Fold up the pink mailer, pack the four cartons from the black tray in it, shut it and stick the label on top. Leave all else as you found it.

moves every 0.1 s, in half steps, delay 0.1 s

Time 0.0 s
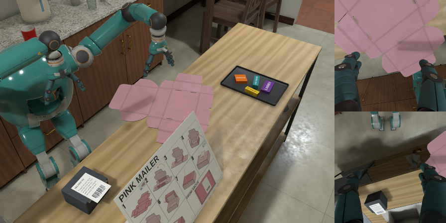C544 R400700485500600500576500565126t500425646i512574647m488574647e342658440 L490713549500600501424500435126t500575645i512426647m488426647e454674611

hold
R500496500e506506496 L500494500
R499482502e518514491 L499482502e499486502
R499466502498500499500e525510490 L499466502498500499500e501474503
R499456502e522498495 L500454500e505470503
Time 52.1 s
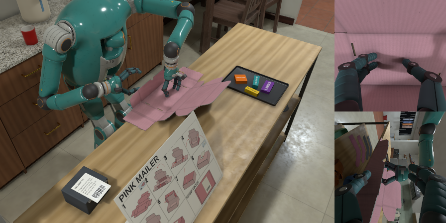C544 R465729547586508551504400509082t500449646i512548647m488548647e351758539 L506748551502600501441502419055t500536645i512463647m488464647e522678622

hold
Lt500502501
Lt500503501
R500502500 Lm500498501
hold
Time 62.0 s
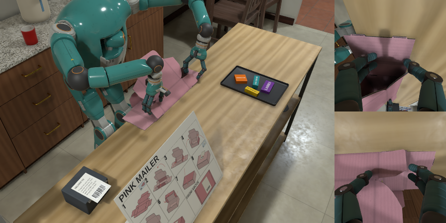C544 R487740515497600507443504418080t500451645i512548647m488548647e418684486 L534748588476594475582506442058t500538645i512463646m488463647e528678673

hold
hold
Rt500501500
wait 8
Lt500500501
Rt500502501
hold
hold
hold
hold
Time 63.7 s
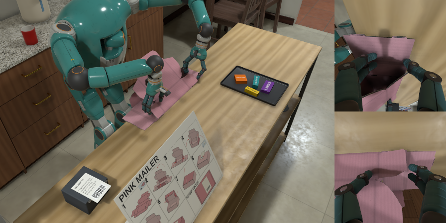C544 R487740515497600507443504418080t500451646i512548647m488548647e418684486 L534748588476594475582506443058t500538646i512463647m488463647e528678673

Lt500501500
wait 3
Rt500502500
R503508499
R513498491498500508500
R529486481498498513500t500501500
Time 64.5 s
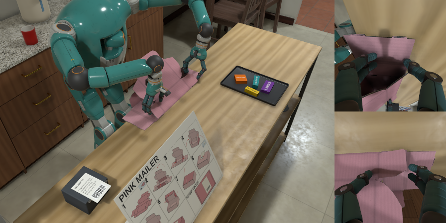C544 R487740515497600507444504418080t500451646i512548647m488548647e418684486 L534748588476594475582506442058t500538645i512463646m488463647e528678673

R546482471504498515500
R550488467509500513500t500504500i500496500m500496500
R537496462514500503500m500495500
R521504459518498487500i500495500m500495500
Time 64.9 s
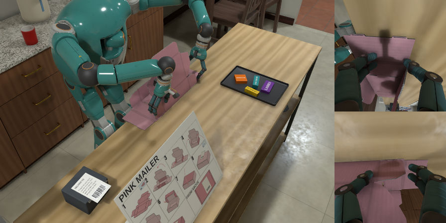C544 R495736510487599510444501417078t500453646i512547647m488547647e428682492 L534748588476594475582506442058t500538645i512463646m488463647e528678673

R506508456521500475500t500502500i500495500m500495500
R499508457522500469500t500502500i500495500m500495500 Lt500500501
R497508456523500467500t500504500i500495500m500495500
R499510457524500465500t500504500i500495500m500495500
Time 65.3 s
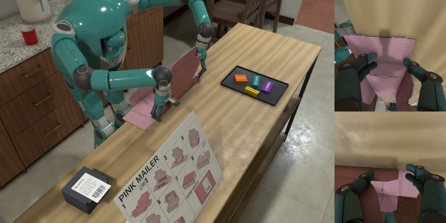C544 R497737501503597525447523418068t500456646i512541647m488541647e421686488 L534748588476594475582506443058t500538645i512463647m488463647e528678673

R499510457524500465500t500505500i500495500m500495500
R497510456523502467500t500505500i500495500m500495500
R497510456523502467500t500505500i500495500m500495500 Lt500501501
R499510462522500469500t500505500i500495500m500495500
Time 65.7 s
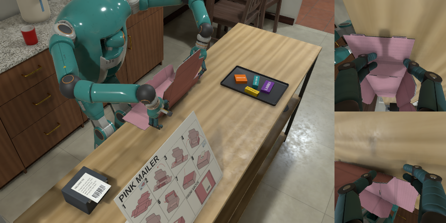C544 R497738492527587542456550425057t500461646i512536647m488536647e408692483 L534748588476594475582506443058t500538646i512463647m488463647e528678673

R501508476513500482500t500505500i500495500m500495500
Rt500505500i500495500m500495500
R504502500500500500500t500505500i500494500m500495500
R503504499t500505500i500494500m500495500
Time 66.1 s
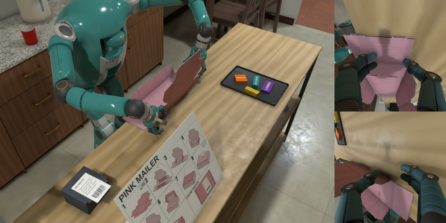C544 R497739487540577550465563431046t500467646i512530647m488530647e403697482 L534748588476594475582506443058t500538646i512463647m488463647e528678673

Rt500505500i500494500m500495500
Rt500506500i500494500m500495500 Lt500501500
Rt500506500i500494500m500495500
Rt500506500i500494500m500495500
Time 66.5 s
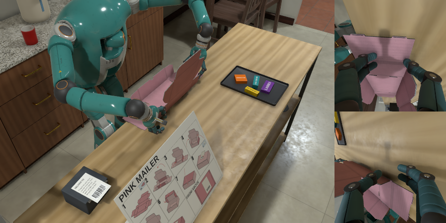C544 R497739486540577550464563431033t500474646i512523647m488524647e403697482 L534748588476594475582506443058t500538646i512463647m488463647e528678673

Rt500506500i500494500m500495500
Rt500506500i500494500m500495500
Rt500505500i500494500m500495500
Rt500505500i500494500m500495500
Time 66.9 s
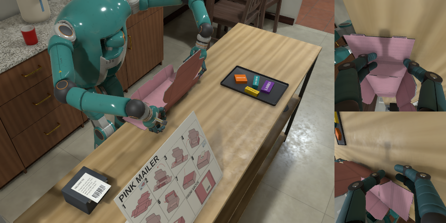C544 R497739487540577550464563431021t500480646i512517647m488519647e403697482 L534748588476594475582506443058t500538645i512463647m488463647e528678673

Rt500505500i500494500m500495500
Rt500505500i500494500m500495500
Rt500505500i500494500m500494500
Rt500505500i500495500m500494500
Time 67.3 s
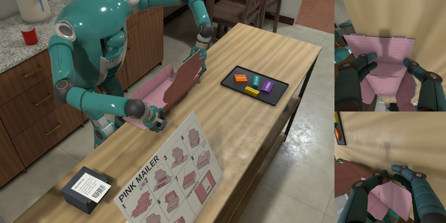C544 R497739487540577550464563431007t500487646i512509647m488513647e403697482 L534748588476594475582506443058t500538645i512463647m488463647e528678673

R503504504501500498500t500505500m500494500 L499520502t500501501
R504512529506496492500t500502499i500497499m500498499 L499502502
R503522553511492487500t500509496i500493497m500493497 L498482499501504498500
R505520556510492489500t500516492i500487494m500488494 L489472486496516489500i500501499
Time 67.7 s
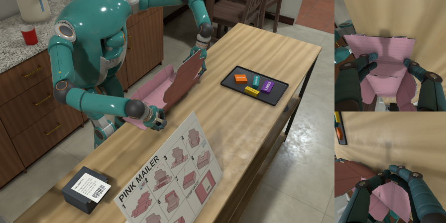C544 R497739488541576551466564432000t500492646i512505647m488507647e402698482 L534748588476594475582506443058t500539646i512465647m488463647e528678673

R508512546t500521488i500483491m500483492 L478472473493530479500t500499500i500494500
R505508527t500514492i500488493m500489495 L469486464495542470500t500499499i500493500
R500506509t500507497i500493497m500495498 L465494458495552464500
R500504500500498500500t500500499i500499499m500501500 L461498456496554462500i500497500
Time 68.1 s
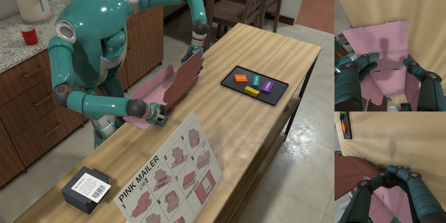C544 R499742499543571557473570434000t500498643i512501646m488502645e400702482 L530742583485596476568493427057t500538646i512466646m488463647e528675670

Rt500498500i500501500m500502501 L461496456499554462500
L461498456504554462500
L461498456507556463500
L461498456509556464500e499486430
